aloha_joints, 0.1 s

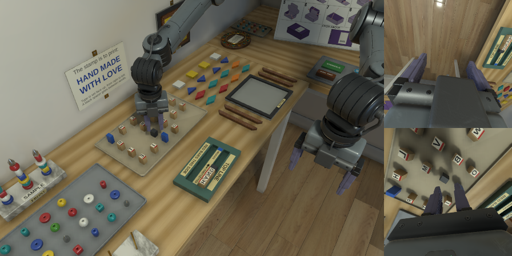R joints -14 5 0 89 -18 -75 -27, 326 -252 68, 0 0 -100, -72 69 0, 30. L joints -15 -9 12 115 -35 -100 20, 330 240 216, 0 0 -100, 0 -100 0, 94. Torso joints 771. Base. Camera 778 247 725, -56 -43 -71, -60 80 -1
[-0.265, -0.161, 0.205, 2.007, -0.604, -1.743, 0.356, 1.00, -0.243, 0.087, -0.006, 1.559, -0.319, -1.301, -0.475, 0.32, 0.771, 0.000, 0.000, 0.000]

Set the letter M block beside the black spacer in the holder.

[-0.266, -0.160, 0.205, 2.007, -0.604, -1.743, 0.356, 1.00, -0.240, 0.017, 0.129, 1.552, -0.192, -1.311, -0.324, 0.32, 0.771, 0.000, 0.000, 0.000]
